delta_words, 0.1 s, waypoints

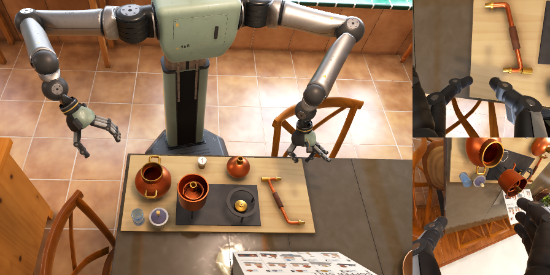R -300 1022 659, 51 79 -34, 84 -38 38, 107, tips 0 -63 145, 23 61 146, 0 61 146, -23 61 146. L 450 1204 735, 16 94 -31, -99 17 1, 25, tips 0 22 145, 23 -99 132, 0 -21 147, -23 -99 132. Base. Camera 2164, 4 82 56, 100 -5 0

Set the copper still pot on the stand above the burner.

R right 5 down 11 near 2 tipnear 3 ccw 7 tipleft 5 close 1t500500500i500500500m500500500r500500500 L right 0 open 1t500500500i500497497m500500500r500497497 B500500500
